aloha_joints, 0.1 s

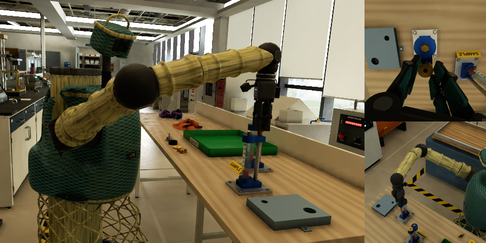R joints 115 23 91 87 113 102 -140, 736 22 1052, 0 0 -100, -44 90 0, 28. Torso joints 416. Base. Camera 980 -999 1216, -47 87 -16, 87 48 5
[2.008, 0.402, 1.584, 1.514, 1.966, 1.773, -2.445, 0.25, 0.416, 0.000, 0.000, 0.000]

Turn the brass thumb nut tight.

[2.049, 0.402, 1.525, 1.514, 2.003, 1.736, -2.011, 0.00, 0.416, 0.000, 0.000, 0.000]
